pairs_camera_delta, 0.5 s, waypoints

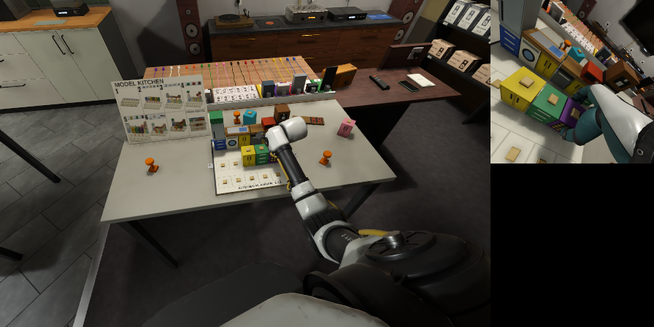R 122 -59 852, 0 64 77, -16 -76 63, 50, tips 15 15 125, 24 80 126, 7 80 125, -10 43 56, -22 41 51. Base. Head -24 50. Camera 695, 0 -64 -77

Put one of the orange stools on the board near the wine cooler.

position x=+21 y=-29 z=-36 rotation rx=+0.0 ry=+2.7 rz=+3.3 grip=+1 thumb thumb_x=+0 thumb_y=-2 thumb_z=+0 index index_x=+0 index_y=-2 index_z=+0 middle middle_x=-1 middle_y=+2 middle_z=+0 ring ring_x=+0 ring_y=-3 ring_z=+10 little little_x=+1 little_y=-2 little_z=+9 | base forward=+0 left=+0 turn_left=+0.0
